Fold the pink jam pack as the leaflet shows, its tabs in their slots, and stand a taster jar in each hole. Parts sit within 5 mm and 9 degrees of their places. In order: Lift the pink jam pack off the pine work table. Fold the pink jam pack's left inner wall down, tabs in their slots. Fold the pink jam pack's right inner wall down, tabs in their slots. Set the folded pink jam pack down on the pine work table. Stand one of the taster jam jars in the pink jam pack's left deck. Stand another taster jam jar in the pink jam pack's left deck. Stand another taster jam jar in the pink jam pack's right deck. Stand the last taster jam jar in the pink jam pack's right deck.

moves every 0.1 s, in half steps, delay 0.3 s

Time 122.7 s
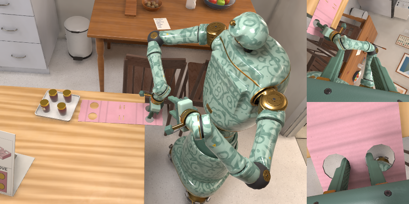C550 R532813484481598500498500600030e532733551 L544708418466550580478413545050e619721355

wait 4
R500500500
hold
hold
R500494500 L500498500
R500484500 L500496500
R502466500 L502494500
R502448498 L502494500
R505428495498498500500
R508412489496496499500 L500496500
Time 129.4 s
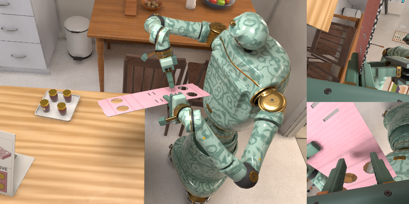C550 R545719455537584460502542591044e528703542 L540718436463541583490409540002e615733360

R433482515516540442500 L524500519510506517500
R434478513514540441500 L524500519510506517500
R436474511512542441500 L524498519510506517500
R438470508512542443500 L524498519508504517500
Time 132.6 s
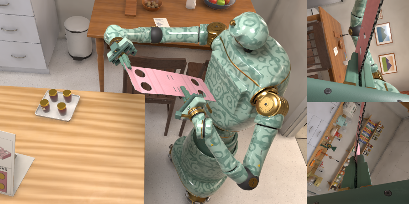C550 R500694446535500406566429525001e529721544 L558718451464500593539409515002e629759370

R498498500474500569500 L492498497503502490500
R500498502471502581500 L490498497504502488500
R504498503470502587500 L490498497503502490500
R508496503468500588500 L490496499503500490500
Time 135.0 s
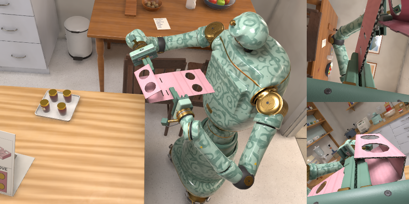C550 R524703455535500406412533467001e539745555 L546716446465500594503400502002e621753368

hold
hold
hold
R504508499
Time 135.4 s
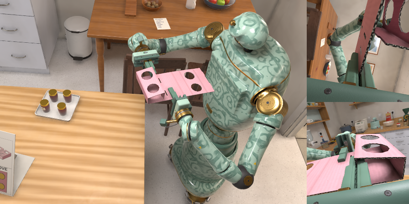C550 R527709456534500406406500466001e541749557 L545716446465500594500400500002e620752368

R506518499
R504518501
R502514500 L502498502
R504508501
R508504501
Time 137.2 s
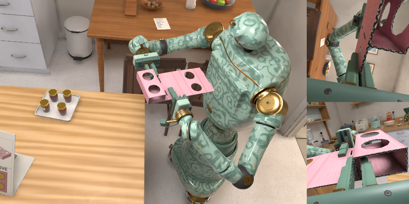C550 R528712457535500406406500465012e543752558 L545716446465500594500400500002e620753368

R488498543499500504500e509502523 L498498500500500498500e497504504
R492496555496500512500 L492498499501500496500
R507492555491500525500 L481498493503500490500
R525484550487500537532 L471498488504500486500
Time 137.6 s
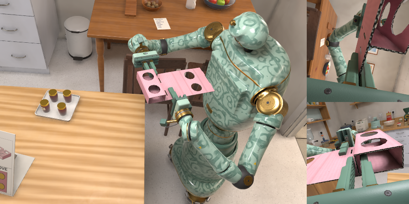C550 R527712460535500406406500465012e544752559 L545716446465500594500400500002e620752368

R545480539483500550500 L462498485506500483500
R558476532478500560500 L454496484509498481500
R563476529475498565500 L450496483507498479500
R563476529477498565500 L450496483507498477500
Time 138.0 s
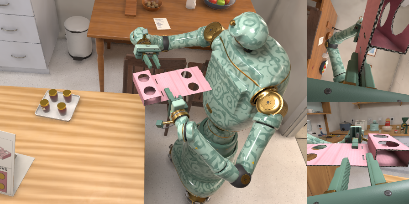C550 R529710471534500406408478466044e547752568 L540716444466500594492400497002e618752369

R561478527479500562500 L454496484507500479500
R555480524480500554500 L460498484506500483500
R540484518485498538500 L469498488506498487500
R527488512491498525500 L481498491503498490500
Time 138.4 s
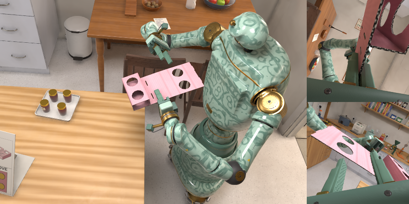C550 R542705478534500406430434474044e551753574 L529715440465500594476403491002e611748370

R513494506494498511500 L490498497
R506498501497498504500
hold
hold
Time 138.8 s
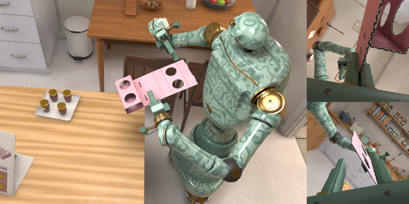C550 R549702481534500406450416481044e554754576 L523715438465500594468406488002e607745372

R508498489
R515498476
R522498457
R526500443
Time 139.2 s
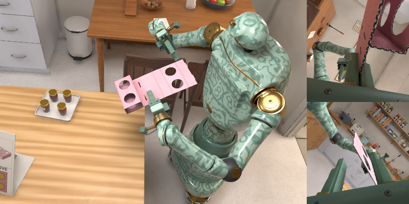C550 R550702481535500406450415482044e554755576 L523715438465500594468406488002e606745372

R523500449
R517498464500500500460
R508498483500500500460
R503500494500502500473
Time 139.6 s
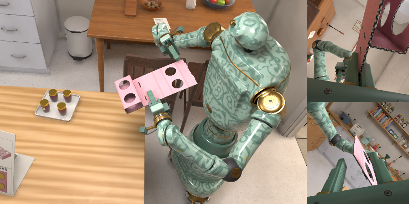C550 R554702471536500407450415481044e550755571 L523715438465500594468406488002e606745372

R502500500
R502500500502500498500
R504498503506500489500e501502496 L504498501
R506498503510500473500 L506498501500500502500
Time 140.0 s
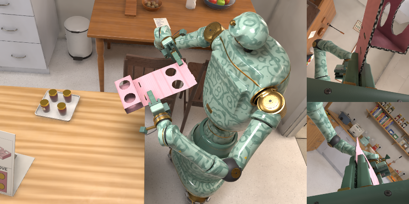C550 R556702467535499406450415482002e549754567 L523715438465500594468406489002e606745372

R506496503519500452500 L512500504499500506500
R506494503525500435500 L516500504499500508500
R506490503529500421500 L518500504497500508500
R502488500532500418500 L519498507497500508500
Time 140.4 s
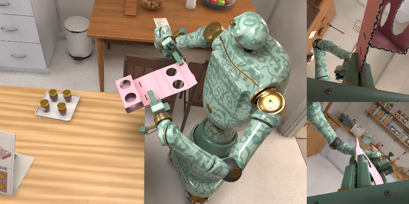C550 R556701468535499406439424478001e549755567 L524715438465500594469406489002e606745372

R498488500532500416500 L517498506497500508500
R496488499532500416500 L517500506497500508500
R492488497532500416500 L517500506497502508500
R492492497532500416500e491492495 L517500506497502506500
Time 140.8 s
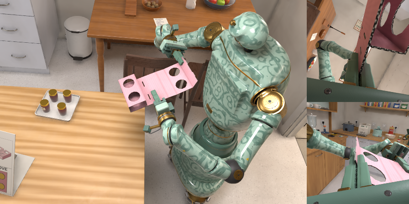C550 R557699468535500406410474466001e548753567 L528715439465500594475404490002e609747371

R490494497532502416500e493494493 L515498506497502506500
R489494494532502416500 L515498508497502508500
R483492494532500416500 L517498508497502508500
R479492491532500416500 L517500508499502508500
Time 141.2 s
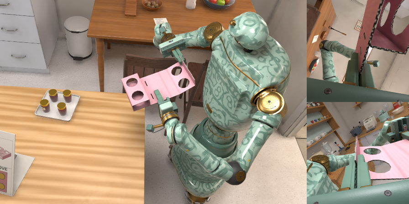C550 R556697468536499407414540467001e546751567 L531715440464500593479403492002e611748370

R475492489534500416500 L517498508499502508500
R469492488534500416500 L517498508499502506500
R465494487532500416500 L515498506499502506500
R462498485532500416500 L515500506499502506500
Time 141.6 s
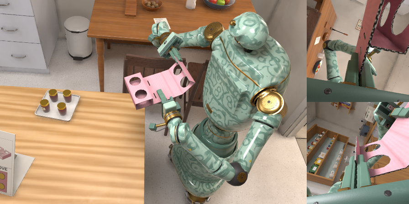C550 R552696466535499406456588483001e544749566 L534716442464501593485401495002e613749370

R462502485532500416500e492492485 L515500506497502508500
R461506487530500415500e494496485 L515500506497502508500
R463512487530500415500e495500489 L515500506497502508500
R463520487530500415500 L515502506497502510500
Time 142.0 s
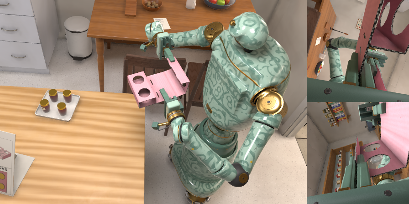C550 R545695463535500406509600503001e541746564 L536715443464500593488401495002e615750369

R465526487530500415500 L515500506497502510500
R469530490530500415500 L515500506497502508500
R475534491529500419500 L515500506497502508500
R479536493526502425500 L515500506497502508500
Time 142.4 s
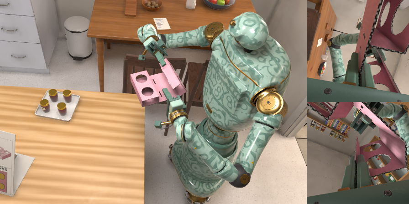C550 R536699460535501406569567527001e540745561 L539716444464500593494400498002e617751369

R484532496520502442500 L514500504497502508500
R492522497513500461500 L508500503
R496510499507500481500
hold
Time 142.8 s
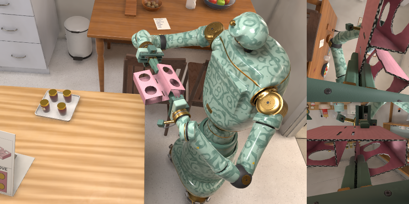C550 R531706458535500406593513535001e541746562 L542716445464500593498400500002e618752369

L504498501
hold
hold
R504508503
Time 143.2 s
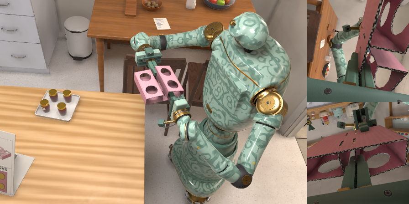C550 R530709458536500407593500536001e541747562 L542716445464501593499400500002e619752369

R508516503
R508518503
R504514501
R500508500
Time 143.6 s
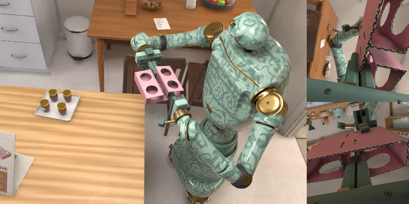C550 R530710458535500406594500535001e542747563 L543716445465501594499400500002e619752369

R496504497
R494502497
R492502497
hold
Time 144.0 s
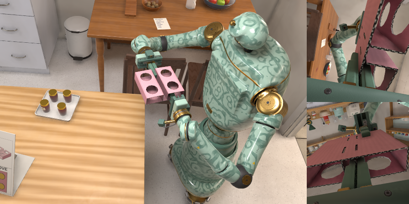C550 R531712458535499406594500535001e543749563 L543716445465501594499400501002e619752369

hold
R498502502
hold
hold
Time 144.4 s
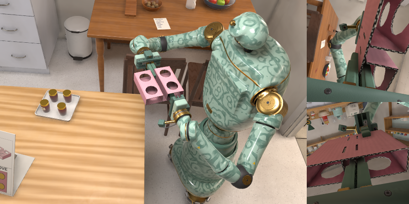C550 R530712458536499407593500536001e543749562 L542716445464501593498400501002e619752368

R496502499
R494502499
R492504499
R490504499
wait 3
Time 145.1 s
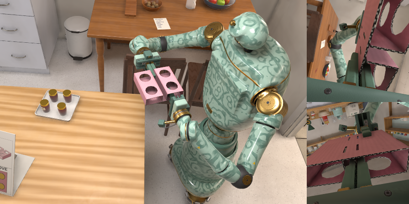C550 R529712457536499407593500536001e542749562 L542716445464501593498400501002e619752368

R500502502
R503502505e505504505
R505502505
R508502503
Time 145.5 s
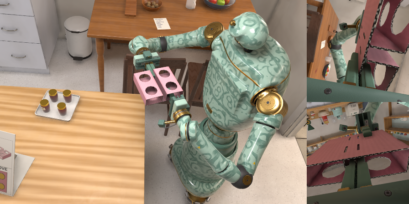C550 R529713457536499407593500536001e542749561 L542716445463502593498400501002e619752368

R508504503
R508504503
R508504503
R510502503
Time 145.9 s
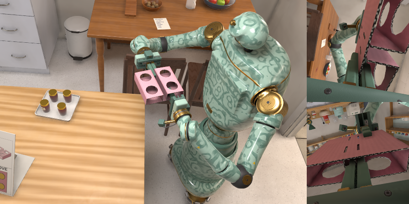C550 R530712458535499406594500535001e543750562 L543716445465502594498400501002e619752368

hold
hold
hold
hold
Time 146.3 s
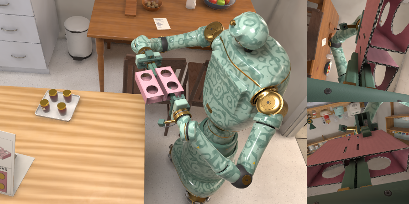C550 R531712458534499406594500534001e544750563 L543716445466502594499400501002e619752369

R508502501
R510502503
R512502504
hold
R510502501
hold
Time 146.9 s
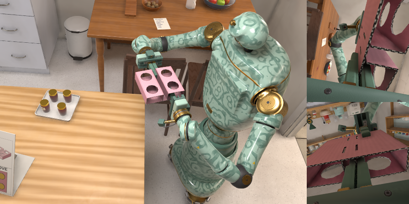C550 R531712459534499406594500534001e544750563 L543716445466502594499400501002e619752369

hold
hold
R500500500
R496498497502498500514
R496498497502498500511
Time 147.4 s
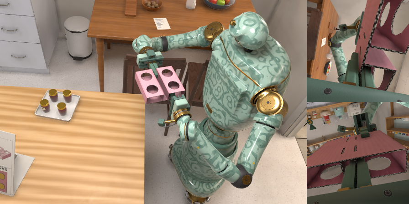C550 R532712459534499406594500534001e544750564 L543716445466501594499400501002e619752369

hold
hold
R501500504
R496500516
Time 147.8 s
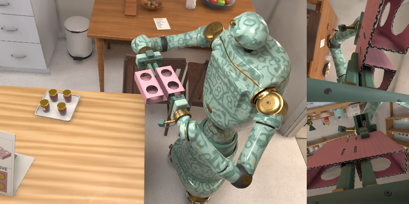C550 R531712458535500406594500535012e543750563 L543716445465500594499400500002e619752369

R492498529
R486496546501496506500 L500500502498500500500
R484496556502492516500 L498500500494500499500
R488492547502484531500 L496500499488500498500
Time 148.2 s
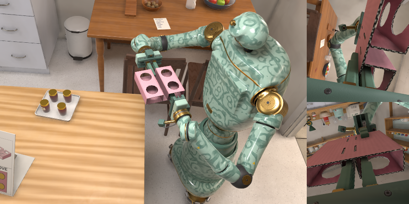C550 R530712460535500406594500535012e544749564 L543716445465500594499400500002e619752369

R494490531504476547500 L494500499482500496500
R498492514506472559500 L492500497478498495500
R501494506507470566540 L493502495475498494500
R506496501507472570540 L494500497475500494500
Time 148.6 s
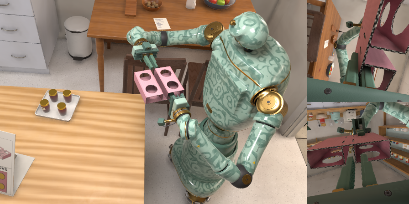C550 R527711470542507410589514543012e543745569 L542716445465506593498400506002e618750368

R506496497506476572540 L494500499475500494500
R507500493506482572516 L492500499475498494500
R510502489506484574500 L492500499475498494500
R512502484504486573500 L492502499475498494500
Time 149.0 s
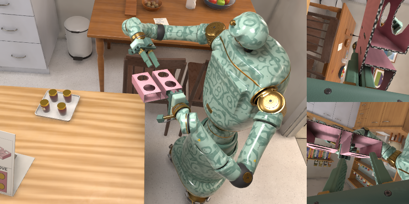C550 R527710471550534420562550560053e536732566 L540716444465524591494403523002e614741364

R513500480504490575500 L492502499473498494500
R513500476504494575500 L492500499473498494500
R516500472504498573500 L492500499475500494500
R518498470502500571500e494466487 L494502499476500495500
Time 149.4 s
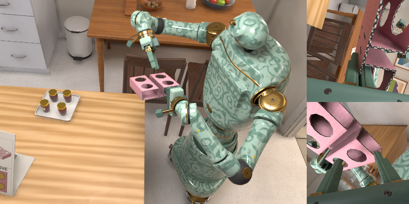C550 R529711468533560427521571567058e533721564 L538717444465542584489410541002e609731363

R517494468501502567500e493470481 L494502499478498495500
R513494476501504549500 L496500501482498496500
R510494483500502532500 L496498501488500496500
R507496493500500516500 L498498500494500499500
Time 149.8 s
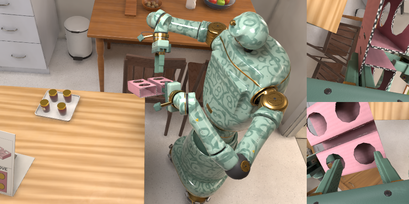C550 R532711462499570429481570569058e531713563 L536717444467558574485419557002e604722364

hold
hold
hold
R501506494
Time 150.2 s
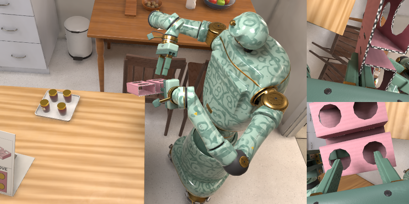C550 R534710459483569429468564570058e530708560 L535718444468564570483424563002e601717365

R500512486
R499520476500502500500
R500526470
R500524474
R500516482
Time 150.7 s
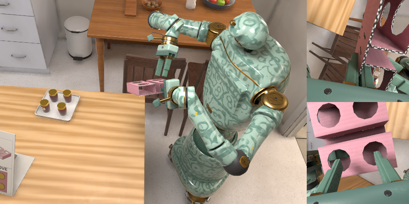C550 R534711458484569429468564570058e530709558 L535717444468564570484424563002e601717365

R501508492
R502502498
hold
R502498500500500498460
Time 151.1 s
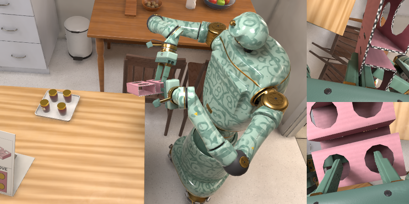C550 R534716453483569429468564570058e529711554 L535717444468564570484424563002e601717365

R500498500500500498460
R500500500500500500460
R502500500500500500469
hold
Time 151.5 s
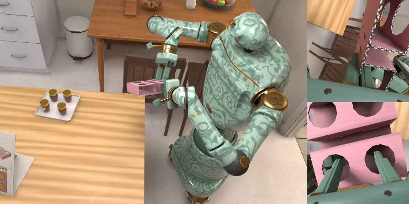C550 R534717452483569429469564570053e529711554 L535717444468564570484424562002e601717365

R502500502500500500500
hold
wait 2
B502501501
B505502503
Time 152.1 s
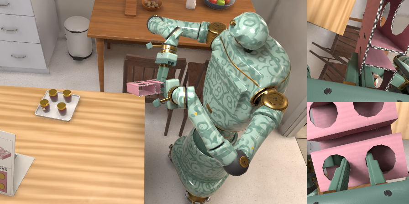C550 R534717452483569429469564570030e529712554 L535718444468564570484424563002e601717365

R500500498 B508503505
B510504507
B512505508
B514506510
B517507511
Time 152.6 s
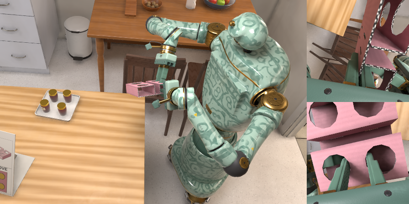C550 R533717450484569429468564569030e527712552 L534718442467564569483424563002e600717363

R500500500 B519508512
B521509514
B522509515
B523510515
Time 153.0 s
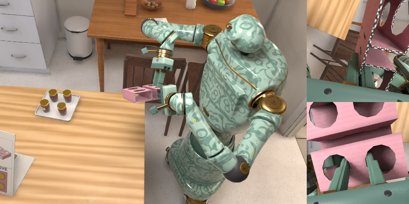C550 R529717442486569429466564569030e521712544 L531717434465564568481424562002e599717358

B524511516
B525511517
B526511518
B526511517
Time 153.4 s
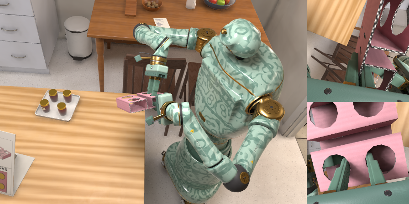C550 R524717431489569428463564567030e511712532 L526717423463564567479424561002e598717349

B527511517
B526511517
B526511517
L502498501 B525511517
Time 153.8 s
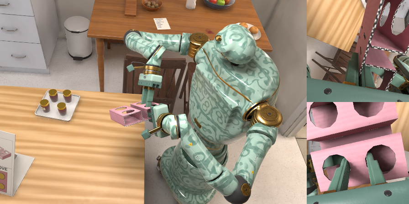C550 R519717416493569428460564565030e501712517 L521718408459564565476424560002e597717338

B524510516
B523509515
B522509514
B519509513
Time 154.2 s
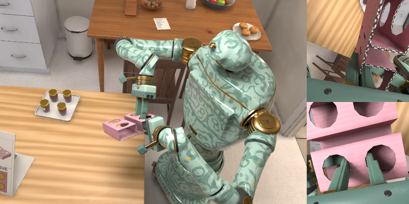C550 R514717402496569427457564563030e491712501 L517718394456564563473424559002e596717328

B517508512
B516506511
B514505509
B512505508
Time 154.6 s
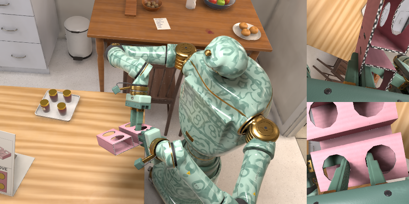C550 R511717389500569427454564561030e484712488 L514718382454564561470424557002e595717319

B509504506
B506503504
B504502502
hold
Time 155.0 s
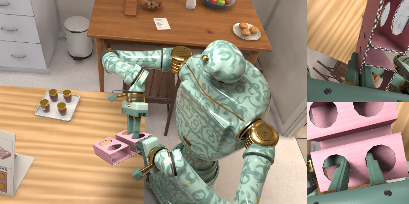C550 R509717381502569427452564560030e479712479 L512718374452564560468424557002e595717313

hold
hold
L502498501500500500514
L502500501500500500511
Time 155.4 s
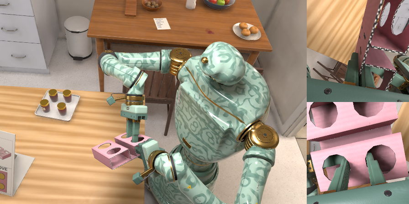C550 R508717378502569427452564559030e478711476 L512718371451564559468424556002e595717311

hold
hold
L500498500
L507490494
